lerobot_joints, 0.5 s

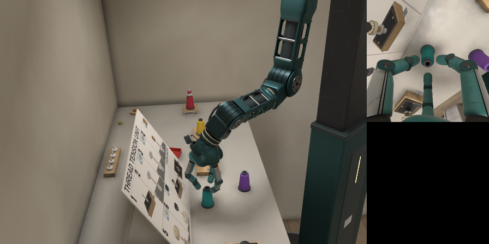R joints -92 3 90 -27 -63 -136, 108 375 80, 0 0 -100, -59 -81 0, 37, tips 0 -27 152, 24 14 152, -23 13 152. Torso joints 835. Base. Camera -592 1023 822, 68 -55 -48, -66 -75 -6
{"j1.pos": -92.4, "j2.pos": 3.4, "j3.pos": 90.0, "j4.pos": -26.5, "j5.pos": -62.8, "j6.pos": -136.0, "grip.pos": 25, "thumb_x.pos": 0.0, "thumb_y.pos": -26.8, "thumb_z.pos": 152.3, "index_x.pos": 23.6, "index_y.pos": 13.6, "index_z.pos": 152.3, "middle_x.pos": -23.3, "middle_y.pos": 13.4, "middle_z.pos": 152.0, "t1.pos": 834.5, "forward.pos": 0.0, "left.pos": 0.0, "turn_left.pos": 0.0}

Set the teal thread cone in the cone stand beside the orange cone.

{"j1.pos": -92.3, "j2.pos": 3.9, "j3.pos": 81.9, "j4.pos": -28.6, "j5.pos": -56.0, "j6.pos": -132.0, "grip.pos": 25, "thumb_x.pos": 0.0, "thumb_y.pos": -26.3, "thumb_z.pos": 152.3, "index_x.pos": 23.9, "index_y.pos": 13.2, "index_z.pos": 152.3, "middle_x.pos": -23.4, "middle_y.pos": 13.4, "middle_z.pos": 152.0, "t1.pos": 834.5, "forward.pos": 0.0, "left.pos": 0.0, "turn_left.pos": 0.0}
